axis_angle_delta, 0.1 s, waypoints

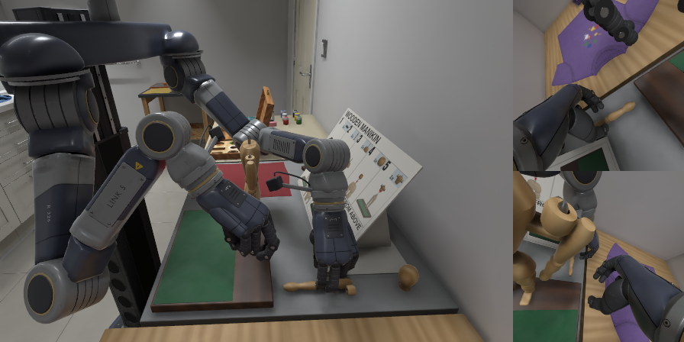R 430 -218 151, -1 5 -100, 100 -5 -1, 35, tips 15 22 124, 24 72 126, 7 72 125, -10 40 66, -22 39 60. L 554 -147 51, -5 15 -99, -35 92 16, 31, tips 15 -24 124, 24 -69 126, 6 -69 125, -10 -40 66, -21 -40 59. Base. Camera 568 -562 491, -29 84 -46, 95 31 -3

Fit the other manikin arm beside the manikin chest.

right position: 0.0 0.0 0.0; rotation: 0.71 -0.61 0.34 0.2; gripper: 3.5; thumb: -0.1 0.0 0.0; middle: 0.0 0.0 0.0; ring: 0.0 0.0 0.0; little: 0.0 0.0 0.0
left position: -0.1 0.5 -3.0; rotation: -0.38 0.53 0.76 0.7; gripper: 3.1; thumb: 0.0 0.0 0.0; index: 0.0 0.0 0.0; middle: 0.0 0.0 0.0; little: -0.1 0.0 0.0
base: 0.0 -0.1 0.0
